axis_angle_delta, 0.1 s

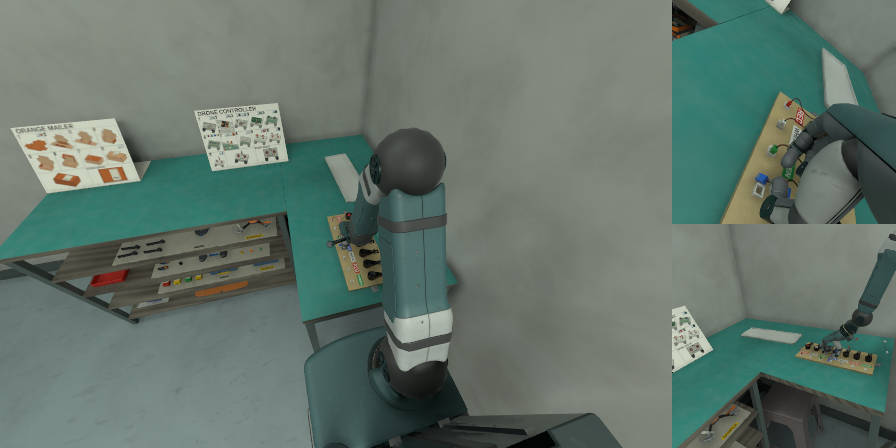R 516 -3 34, 4 8 -100, 99 -15 3, 5, tips 18 32 106, 18 61 107, 6 43 74. Base. Head -14 49. Camera 16 154 746, 64 -16 -75, -25 -97 0

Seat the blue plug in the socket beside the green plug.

position: 0.1 0.4 -1.7; rotation: 0.64 -0.11 -0.76 4.6; gripper: 0.6; thumb: 0.0 -0.1 0.0; index: 0.0 0.1 0.0; middle: 0.0 0.0 0.0
base: 0.0 0.0 0.0
